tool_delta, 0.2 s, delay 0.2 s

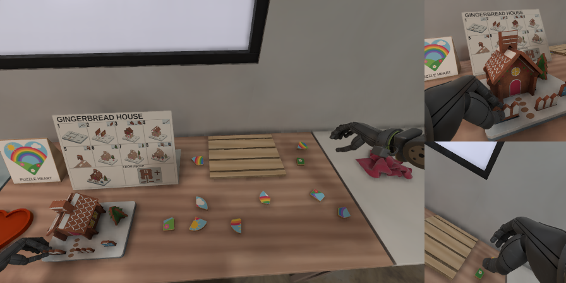R 381 401 378, -27 92 28, -3 -30 95, 29, tips 12 18 105, 18 61 106, 3 60 105, -10 61 102, -23 62 92. L -524 650 146, 58 80 17, 13 11 -99, 3, tips 13 -29 104, 18 -43 106, 4 -45 104, -10 -39 102, -23 -41 92. Base. Camera 704, 0 72 69, 100 0 0

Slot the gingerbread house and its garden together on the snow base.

R500500500t500500500m500500500r500500500l500500500 L495501507500500500497t502488496i500504498m500504498 B500500500
